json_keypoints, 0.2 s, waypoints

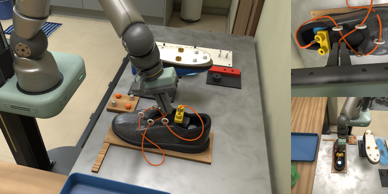R 529 -127 118, 37 0 -93, -93 1 -37, 4. Camera 603 -713 649, -17 75 -64, 97 24 1
{"arm": {"points": [484.3, -127.1, 229.8, 540.1, -127.3, 122.9, 518.2, -127.1, 114.0]}}

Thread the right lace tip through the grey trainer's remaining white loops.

{"arm": {"points": [484.6, -119.9, 227.7, 538.8, -120.0, 120.2, 520.2, -119.9, 112.7]}}
